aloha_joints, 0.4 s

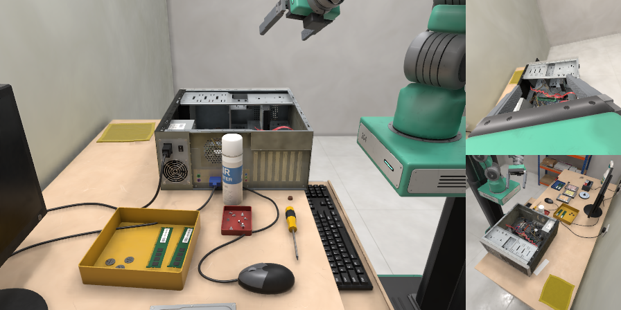R joints -36 -17 8 131 81 31 -133, 398 -120 409, 37 -78 -51, -93 -35 -15, 110. Torso joints 532. Camera 520 797 497, 1 -90 -43, -100 -1 -1
[-0.633, -0.305, 0.132, 2.286, 1.421, 0.543, -2.327, 1.00, 0.532]

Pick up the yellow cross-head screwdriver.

[-0.630, -0.295, 0.134, 2.275, 1.415, 0.550, -2.297, 0.64, 0.532]
